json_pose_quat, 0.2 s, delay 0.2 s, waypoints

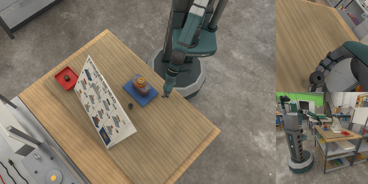R 528 -180 873, 0 0 -100, 92 -39 0, 25, tips 16 25 125, 21 65 125, 4 64 125. Base. Camera 1072 -354 2137, -39 0 -92, -3 100 1
{"arm": {"position": [0.528, -0.180, 0.873], "rotation": [0.001, -0.833, -0.554, 0.001], "gripper": 0.025, "thumb": [0.016, 0.025, 0.125], "index": [0.021, 0.065, 0.125], "middle": [0.004, 0.064, 0.125]}, "base": [0.000, 0.000, 0.000]}

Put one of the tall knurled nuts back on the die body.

{"arm": {"position": [0.528, -0.181, 0.878], "gripper": 0.008, "thumb": [0.016, 0.037, 0.122], "index": [0.021, 0.061, 0.124], "middle": [0.004, 0.061, 0.124]}}
